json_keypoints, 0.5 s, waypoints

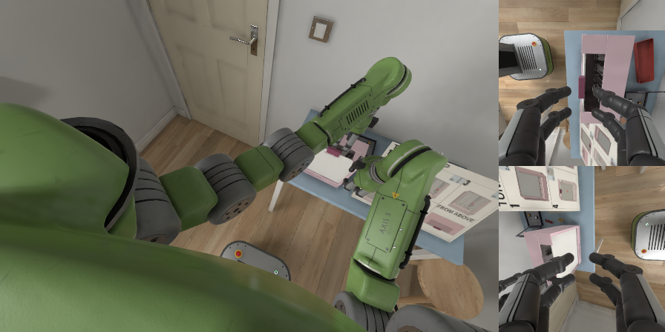R 457 -170 332, 34 3 -94, -93 11 -34, 22, tips 18 -19 146, 18 19 146, -18 19 147, -18 -19 147. L 596 -107 317, 0 1 -100, 99 -11 0, 32, tips 18 24 147, 18 -24 146, -18 -24 146, -18 24 146. Base. Head 24 62. Camera 92 25 886, 43 19 -88, 41 -91 0
{"right": {"points": [415.8, -173.2, 444.5, 476.4, -172.0, 338.8, 437.5, -167.2, 324.8], "thumb": [18.4, -18.8, 146.4], "index": [18.4, 18.8, 146.2], "middle": [-18.4, 19.0, 146.7], "ring": [-18.4, -19.0, 146.7]}, "left": {"points": [596.6, -107.8, 437.4, 622.1, -109.9, 317.4, 570.8, -104.2, 317.5], "thumb": [18.4, 23.8, 146.6], "index": [18.4, -23.9, 146.4], "middle": [-18.4, -23.8, 146.4], "ring": [-18.4, 23.9, 146.4]}, "base": [0.0, 0.0, 0.000], "head": [0.424, 1.081]}

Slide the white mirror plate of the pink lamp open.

{"right": {"points": [415.8, -173.2, 444.5, 476.4, -172.0, 338.9, 437.5, -167.2, 324.8], "thumb": [18.4, -19.5, 146.7], "index": [18.4, 19.1, 146.3], "middle": [-18.4, 19.2, 146.3], "ring": [-18.4, -19.2, 146.3]}, "left": {"points": [596.8, -106.6, 367.0, 620.9, -109.6, 247.0, 572.7, -103.9, 247.0], "thumb": [18.4, 22.3, 146.6], "index": [18.4, -22.4, 146.4], "middle": [-18.4, -22.4, 146.4], "ring": [-18.4, 22.4, 146.4]}}
